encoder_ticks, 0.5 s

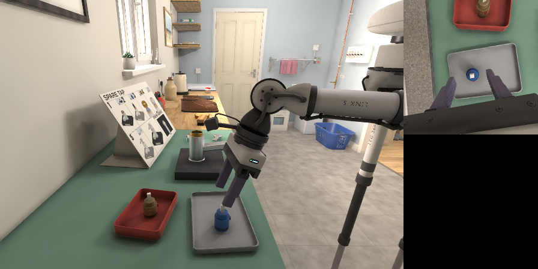R joints -84 98 88 99 92 73 -29, 746 308 103, 35 8 -93, 21 -98 0, 60. Torso joints 669. Camera 766 718 383, 7 -94 -34, -100 -8 1
1091,3159,3044,3175,3097,2876,1720,60,669

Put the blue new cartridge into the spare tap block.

1091,3128,3077,3178,3128,2843,1748,25,669
